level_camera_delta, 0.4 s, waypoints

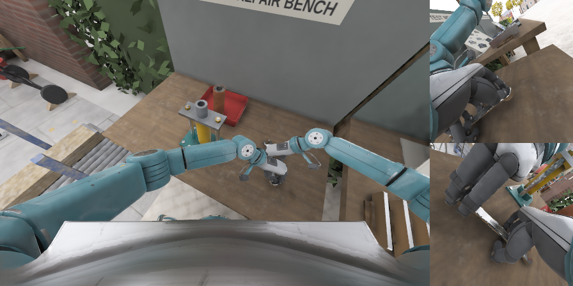R 246 596 277, 0 100 0, -98 0 22, 18, tips 17 24 107, 17 70 108, 7 44 70. L 234 558 176, 24 95 -18, -96 25 8, 0, tips 22 -51 119, 24 -62 127, 4 -59 127. Base. Head 0 58. Camera 593, 0 85 53, 100 0 0

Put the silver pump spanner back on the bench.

R498500500501500499502t500498500i500501500m499500509 L500505499503500499500t500482489i496521492m501507497 B500501500
